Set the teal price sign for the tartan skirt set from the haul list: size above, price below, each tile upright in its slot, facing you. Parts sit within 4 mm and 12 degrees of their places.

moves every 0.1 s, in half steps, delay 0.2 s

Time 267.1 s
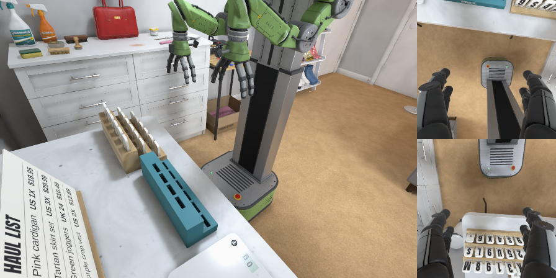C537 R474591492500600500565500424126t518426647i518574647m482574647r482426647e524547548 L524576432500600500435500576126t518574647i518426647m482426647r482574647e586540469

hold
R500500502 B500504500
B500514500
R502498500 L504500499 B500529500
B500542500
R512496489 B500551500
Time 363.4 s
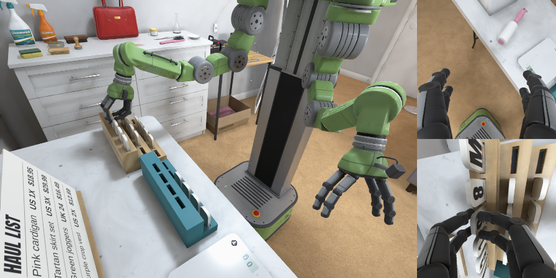C537 R414620440473595481578533554003t518473648i518493634m482492633r482471648e496583488 L590605329492588453400492503126t518574647i518426647m482426647r482574647e605593421

R502500501i500497498r500504499
Rt500504499m500498499r500505499
Rm500497499
hold
hold
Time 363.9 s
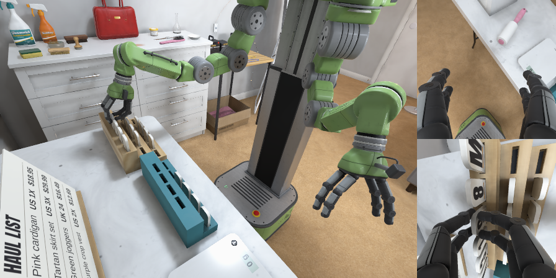C537 R415620440473594481578533554003t518474648i518493634m482492633r482473648e496583488 L590605329492588453400492503126t518574647i518426647m482426647r482574647e605593421

R502488501
R500472502
R500446500
R502424500e485468489
R507420496e486466487
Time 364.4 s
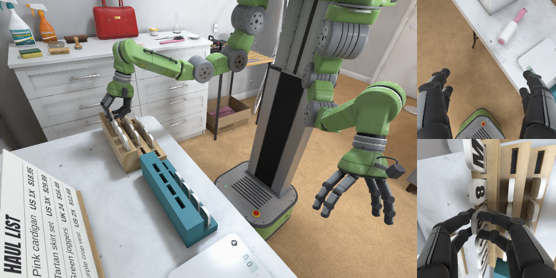C537 R414613440473595481578533554003t518474648i518493634m482492634r482473648e495581488 L590605329492588453400493503126t518574647i518426647m482426647r482574647e605593421

R515428492
R532454480
R553478464
R574500448500500500500
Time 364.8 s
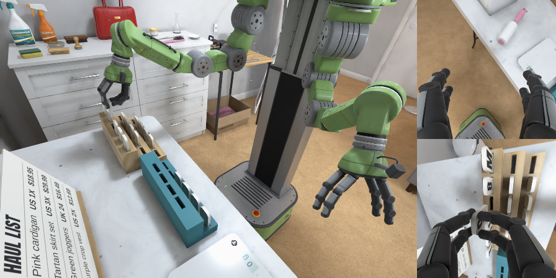C537 R419601437473594481578533554003t518474648i518493634m482492634r482473648e494575486 L590605329492588453400492503126t518574647i518426647m482426647r482574647e605593421

R590508438499500502500
R597514434497500503500
R596514432497500503500
R593516435499500502500
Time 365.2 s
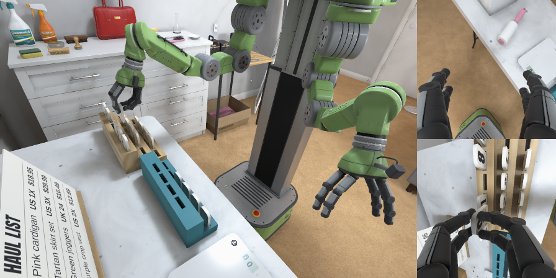C537 R434602426471594480577535553003t518474648i518493634m482492634r482473648e505579482 L590605329492588453400493503126t518574647i518426647m482426647r482574647e605593421

R590516438499500502500
R584514441497500503500
R579512445
R572510451498500500500
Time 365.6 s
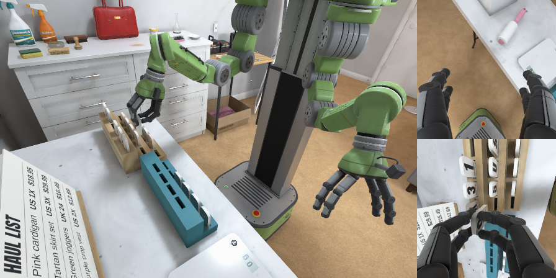C537 R455606411469593479576538552003t518474648i518493634m482492634r482473648e515583479 L590605329492588453400493503126t518574647i518426647m482426647r482574647e605593421

R567510454498500500500
R560510460
R553508464498500500500
R548506469
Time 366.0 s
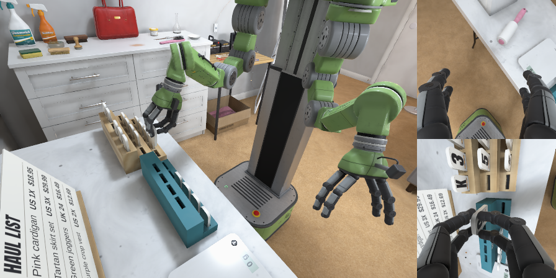C537 R468608401468592478576539552003t518474648i518493634m482492634r482473648e521584476 L590605329492588453400492503126t518574647i518426647m482426647r482574647e605593421

R543504473
R535508477498498500500
R530512480
R523520486
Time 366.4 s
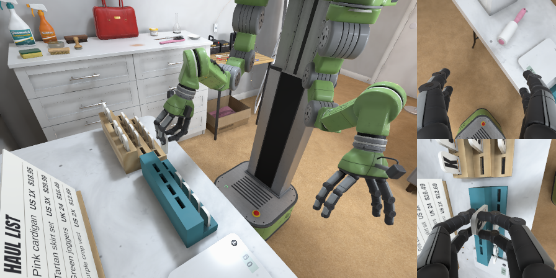C537 R475609396468592477576539552003t518474648i518493634m482492634r482473648e525584473 L590605329492588453400492503126t518574647i518426647m482426647r482574647e605593421

R518524489
R511526495
R506520500
R502512501
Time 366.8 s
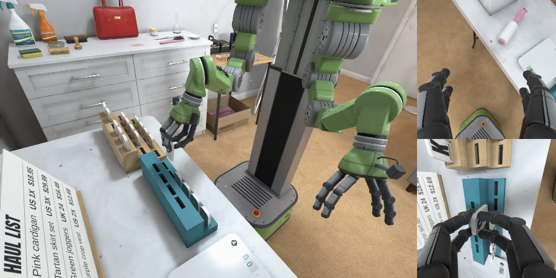C537 R479614393468592477576540552003t518474648i518493634m482492634r482473648e527586473 L590605329492588453400492503126t518574647i518426647m482426647r482574647e605593421

hold
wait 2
R499498504
hold
hold
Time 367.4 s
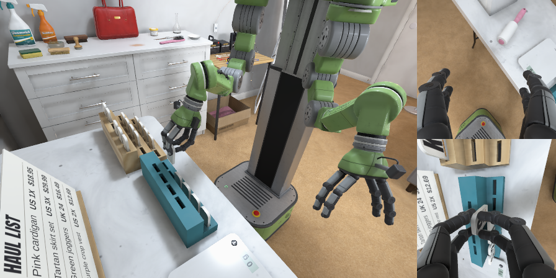C537 R480616392468592477576540552003t518474648i518493634m482492634r482473648e527587473 L590605329492588453400492503126t518574647i518426647m482426647r482574647e605593421

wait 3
R500498502
hold
hold
R500508502
R500522500
R498536500502498500500
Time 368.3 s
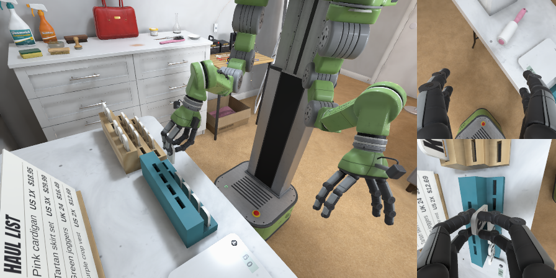C537 R479616392468592477576540552003t518474648i518493634m482492634r482473648e527587473 L590605329492588453400492503126t518574647i518426647m482426647r482574647e605593421

R498546500
R499546502
R501544504
R501536504
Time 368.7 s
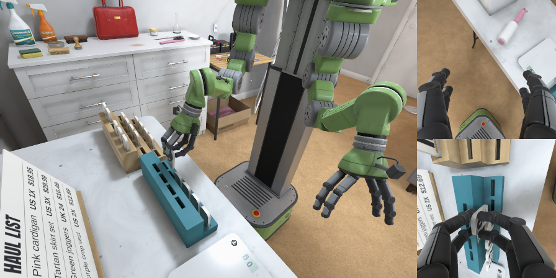C537 R479625392468592478575539553003t518474648i518493634m482492634r482473648e527590474 L590605329492588453400492503126t518574647i518426647m482426647r482574647e605593421

R500530502
R500522502
R500518502
R500516502
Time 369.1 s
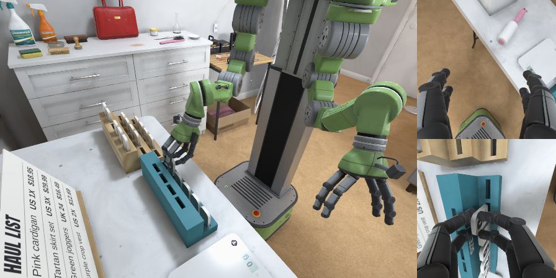C537 R479632392468592478575539553003t518474648i518493634m482492634r482473648e528592475 L590605329492588453400492503126t518574647i518426647m482426647r482574647e605593421

R500516502
R500514502
R500512502
hold
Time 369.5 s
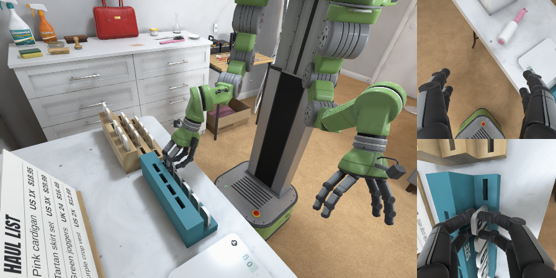C537 R479636392468592478575539553003t518474648i518493634m482492634r482473648e528593476 L590605329492588453400492503126t518574647i518426647m482426647r482574647e605593421

hold
hold
hold
R499500504
hold
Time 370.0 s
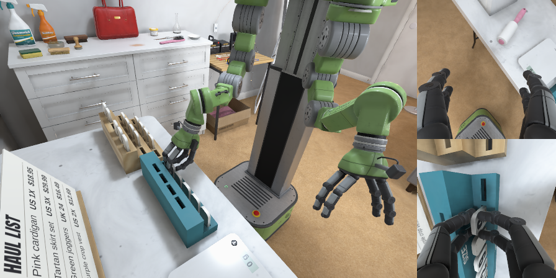C537 R479637392468592478575539553003t518474648i518493634m482492634r482473648e528594476 L590605329492588453400492503126t518574647i518426647m482426647r482574647e605593421

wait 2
Rt500496500i500500501m500499500r500497500
Ri500499501m500499500
Rt500497499m500501500r500497500
Rt500496499m500501500r500497500
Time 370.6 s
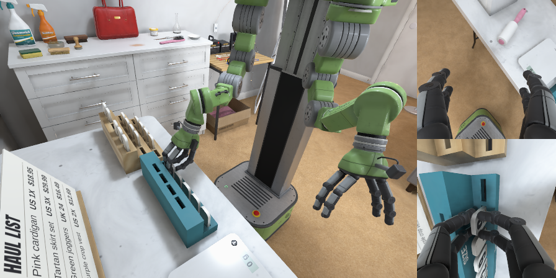C537 R479637392468592478575539553004t518472648i518493634m482492634r482472648e528594476 L590605329492588453400492503126t518574647i518426647m482426647r482574647e605593421

Rt500496500i500501500r500499500
Rt500497500i500501500
Rr500499499
hold
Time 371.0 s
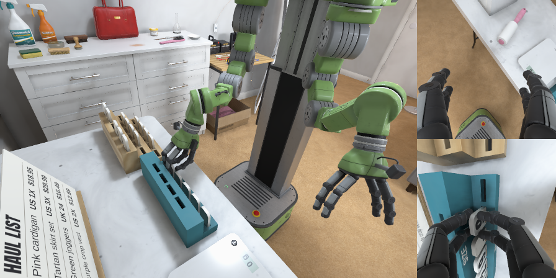C537 R479637392468592478575539553009t518467648i518492635m482492634r482470648e528594476 L590605329492588453400492503126t518574647i518426647m482426647r482574647e605593421

hold
hold
R499488502r500498501
R499472502
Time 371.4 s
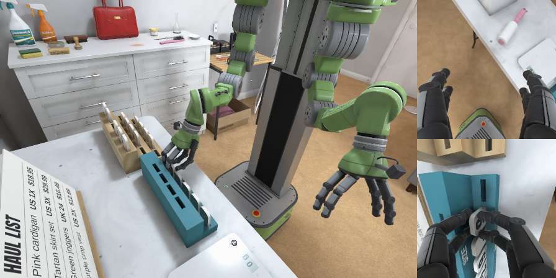C537 R479637392468592478575539553010t518467647i518493635m482492634r482470647e528594476 L590605329492588453400492503126t518574647i518426647m482426647r482574647e605593421

R495450505r500499501e495490495
R491432513r500499500e492488494
R474430529t500501500m500500501
R458436546
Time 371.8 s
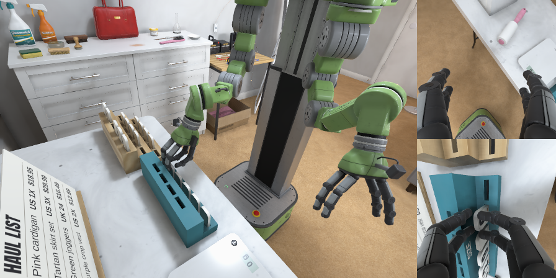C537 R478630393468592477575539553010t518467647i518493635m482492634r482468648e527592475 L590605329492588453400492503126t518574647i518426647m482426647r482574647e605594421

R441454567t500502499r500500499
R429464578501500498500
R422472584503500497500
R422472582503500497500
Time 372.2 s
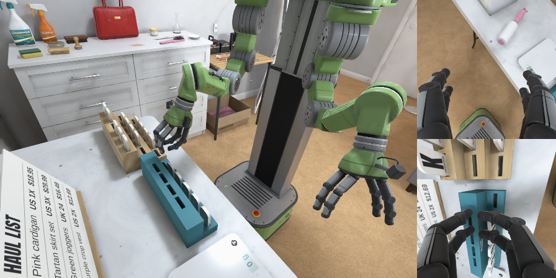C537 R467618405469592477575538553008t518469647i518493635m482493635r482469647e523590480 L590605329492588453400492503126t518574647i518426647m482426647r482574647e605594421

R426476581503502497500
R429474578503502497500
R434476573503502497500
R437476568
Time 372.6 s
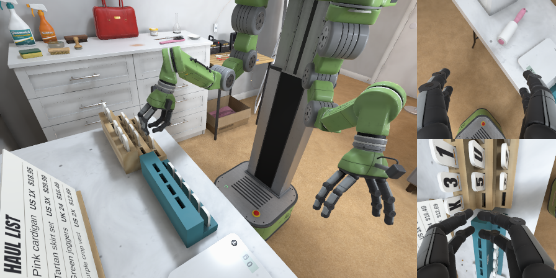C537 R453613420471593479576536554008t518469646i518493635m482493635r482469647e517588485 L590605329492588453400492503126t518574647i518426647m482426647r482574647e605594421

R442478562501500498500
R447480559501500498500
R454482553
R458486548
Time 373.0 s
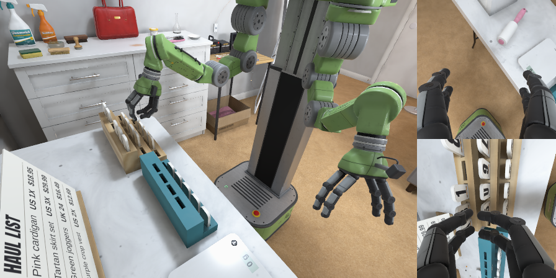C537 R441609433473594480577534554008t518469646i518493635m482493635r482469647e510585489 L590605329492588453400492503126t518574647i518426647m482426647r482574647e605594421

R463488542502500500500
R466490537
R471496532
R476500529
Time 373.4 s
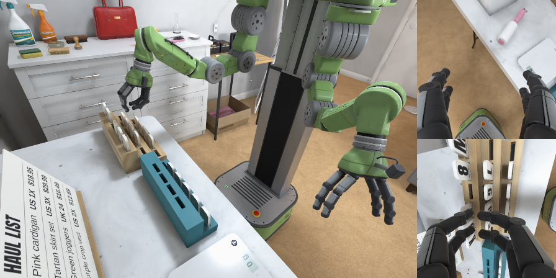C537 R431606443474595481578532554008t518469646i518493635m482493635r482469647e505582491 L590605329492588453400492503126t518574647i518426647m482426647r482574647e605594421

R481508523
R486514518
R490516511
R496516507
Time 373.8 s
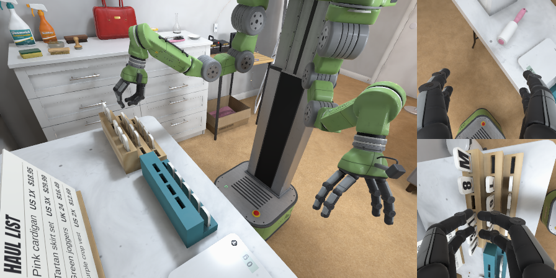C537 R427607448474595481578532554008t518469646i518493635m482493635r482469647e503583493 L590605329492588453400492503126t518574647i518426647m482426647r482574647e605594421

hold
hold
hold
R502500501
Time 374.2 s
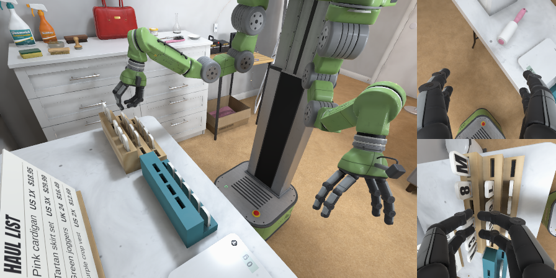C537 R426610449473595481578532554008t518469646i518493635m482493635r482469647e503584493 L590605329492588453400492503126t518574647i518426647m482426647r482574647e605594421

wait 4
R500508500
R500522500
R502538500500502500500
R502550500
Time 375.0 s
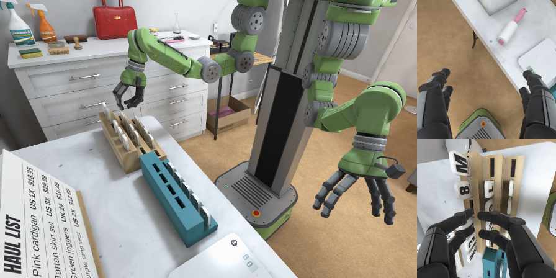C537 R426611448473595481578532554008t518469646i518493635m482493635r482469647e504585493 L590605329492588453400492503126t518574647i518426647m482426647r482574647e605594421

R502556500
R500554500
R500546502
R500536502
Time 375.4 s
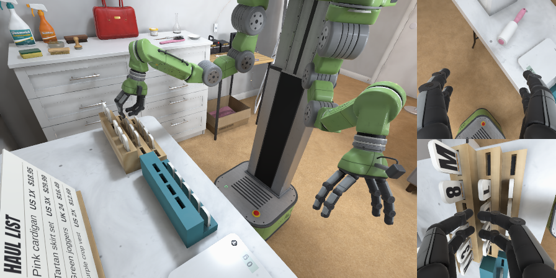C537 R426621448473595482578532553008t518469646i518493635m482493635r482469647e506590494 L590605329492588453400492503126t518574647i518426647m482426647r482574647e605594421

R500524502
R500514502
hold
hold
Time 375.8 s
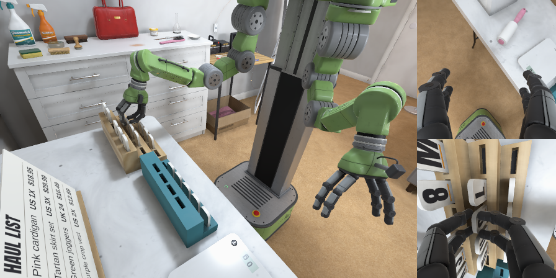C537 R426629448473595482578532553008t518469646i518493635m482493635r482469647e507593495 L590605329492588453400492503126t518574647i518426647m482426647r482574647e605594421

hold
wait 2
R502498500
hold
hold
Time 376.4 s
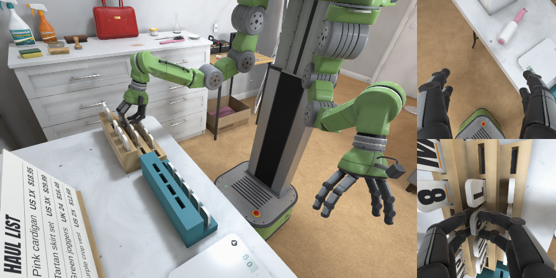C537 R426629448473595482578532553008t518469646i518493635m482493635r482469647e507593495 L590605329492588453400492503126t518574647i518426647m482426647r482574647e605594421

hold
Rt500503501i500499499m500499499r500502501
hold
Rt500503501
Rt500505500i500499499m500500499r500503500
Rt500505500m500500499r500503500
Rt500506499r500503500
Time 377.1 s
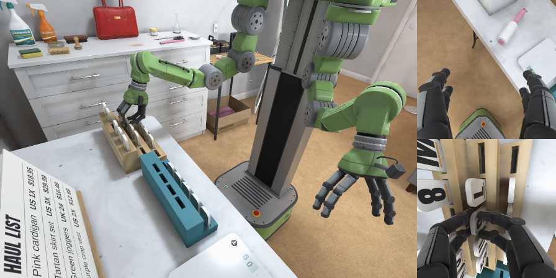C537 R426629448473595482578532553004t518472648i518493634m482492634r482471647e507593495 L590605329492588453400492503126t518574647i518426647m482426647r482574647e605594421

Rt500506499i500498498r500503500
Rt500507498i500497497m500499499r500504499
Rt500507498i500496497m500498498
Rt500507498m500497498r500504499
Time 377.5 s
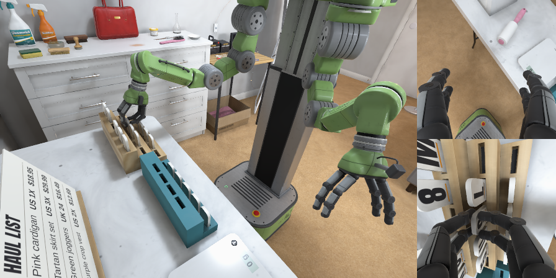C537 R426629448473595482578532553003t518475647i518494634m482493633r482473647e507593495 L590605329492588453400492503126t518574647i518426647m482426647r482574647e605594421

Rt500507498i500497498r500503500
hold
R502498501
R502488501
R500474502
R500450502
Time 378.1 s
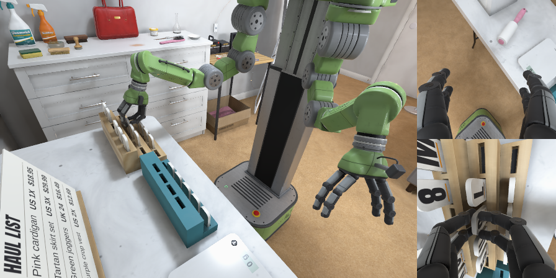C537 R426628448473595482578532553003t518475647i518494634m482493633r482473648e507593495 L590605329492588453400492503126t518574647i518426647m482426647r482574647e605594421

R502430501
R505420497
R512426491
R527446477
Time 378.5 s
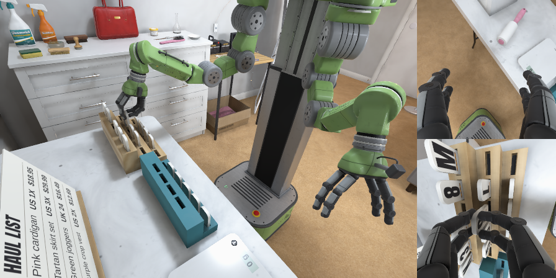C537 R426614447473595482578533553003t518475647i518494634m482493633r482473648e505587494 L590605329492588453400492503126t518574647i518426647m482426647r482574647e605594421

R544468460498500500500
R562488443499500502500
R573498432499500502500
R579502428497500503500
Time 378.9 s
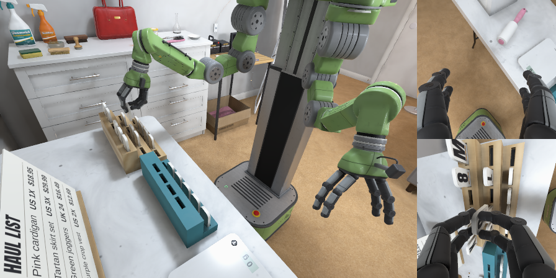C537 R436608438472594481578534553003t518475647i518494634m482493633r482473648e508584491 L590605329492588453400493503126t518574647i518426647m482426647r482574647e605594421

R575502431497500503500
R570502435497498503500
R565502440497498503500e526512479 Le500498498
R560502445
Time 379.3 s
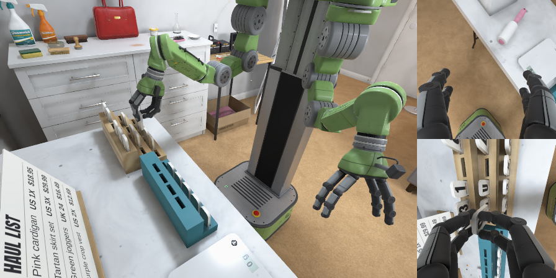C537 R451609424470593479576537553003t518475647i518494634m482493633r482473648e516586487 L590605329492588453400492503126t518574647i518426647m482426647r482574647e605594421

R556502451499500502500
R550500454
R545500460498500500500
R541500465
